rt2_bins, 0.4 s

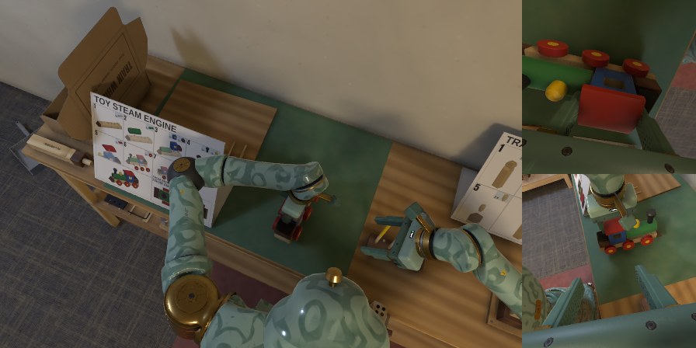R 425 -18 274, 2 70 -72, 100 -1 1, 70. L 459 195 117, 2 14 -99, -100 -1 -2, 67. Base. Camera 56 59 1131, 40 23 -89, 48 -88 -1

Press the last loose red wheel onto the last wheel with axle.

0 128 128 128 128 128 128 93 133 128 125 155 129 117 122 128 128 128
